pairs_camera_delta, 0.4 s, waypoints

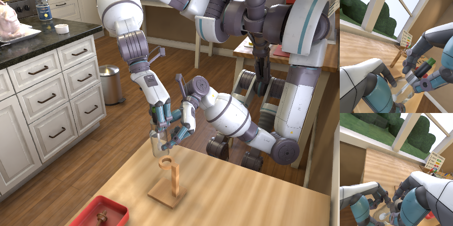R -37 28 870, 2 84 55, 47 48 -74, 31, tips 21 32 153, 31 81 154, 6 86 154. L -29 91 915, -78 62 -8, -47 -51 72, 32, tips 22 -22 153, 22 -93 155, 9 -56 79. Base. Camera 636, -1 -84 -54

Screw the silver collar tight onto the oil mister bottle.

R: position x=-1 y=+0 z=+0 rotation rx=-0.2 ry=+11.3 rz=+8.0 grip=-15 thumb thumb_x=+3 thumb_y=+30 thumb_z=-10 index index_x=-2 index_y=-21 index_z=-7 middle middle_x=+0 middle_y=-12 middle_z=-4 | L: position x=+1 y=+1 z=+0 rotation rx=+0.2 ry=-0.2 rz=-0.1 grip=-15 thumb thumb_x=+2 thumb_y=-35 thumb_z=-9 index index_x=+5 index_y=+34 index_z=-9 middle middle_x=+0 middle_y=+0 middle_z=+0 | base forward=+0 left=+0 turn_left=+0.0
